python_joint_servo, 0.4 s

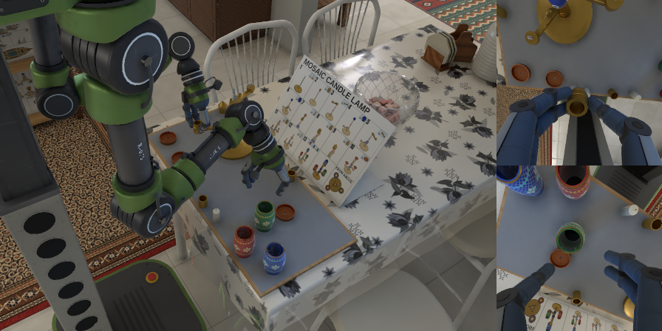R joints -20 -7 106 -38 -89 -106, 434 -161 917, 0 0 -100, -56 83 1, 67, tips 0 -42 146, 12 42 147, -12 42 147. L joints -11 -13 121 39 -97 111, 367 95 975, 0 0 -100, 2 -100 0, 18, tips 0 18 145, 12 -18 147, -12 -17 147. Torso joints 757. Base. Camera -96 -844 1892, 39 57 -72, 84 -54 3
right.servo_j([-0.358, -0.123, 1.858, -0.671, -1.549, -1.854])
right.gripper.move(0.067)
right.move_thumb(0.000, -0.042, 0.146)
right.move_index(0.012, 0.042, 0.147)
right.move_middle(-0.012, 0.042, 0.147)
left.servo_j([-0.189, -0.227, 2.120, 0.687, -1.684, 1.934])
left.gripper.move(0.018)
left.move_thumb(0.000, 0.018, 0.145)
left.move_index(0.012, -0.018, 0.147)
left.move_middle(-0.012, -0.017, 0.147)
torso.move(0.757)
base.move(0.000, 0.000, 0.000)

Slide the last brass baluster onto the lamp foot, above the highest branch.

right.servo_j([-0.357, -0.122, 1.856, -0.671, -1.549, -1.854])
left.servo_j([-0.120, -0.063, 2.195, 0.631, -1.740, 2.255])
left.gripper.move(0.004)
left.move_thumb(0.000, 0.007, 0.140)
left.move_index(0.012, -0.008, 0.143)
left.move_middle(-0.012, -0.007, 0.143)
